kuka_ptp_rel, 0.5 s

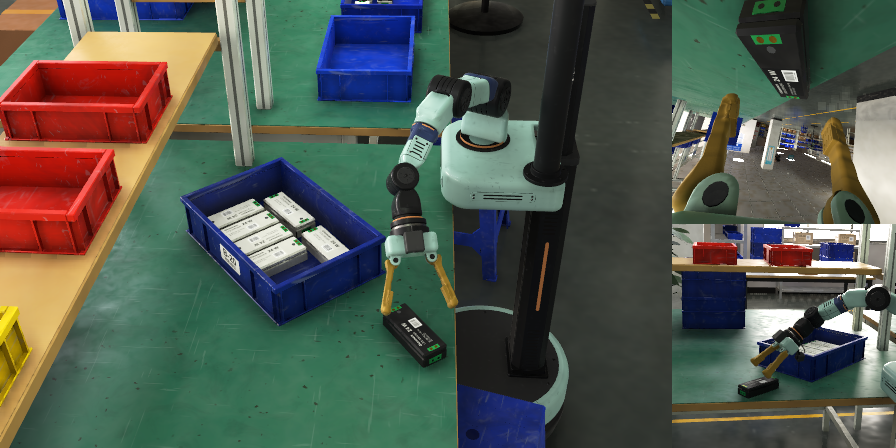R joints -65 58 63 62 32 96, 188 519 82, -16 74 -65, -98 -21 0, 100. Torso joints 616. Camera 190 1581 1038, 10 -80 -59, -99 -10 -3

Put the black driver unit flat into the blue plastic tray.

PTP_REL {A1 -0.19, A2 1.62, A3 -3.94, A4 -4.59, A5 1.62, A6 4.66}
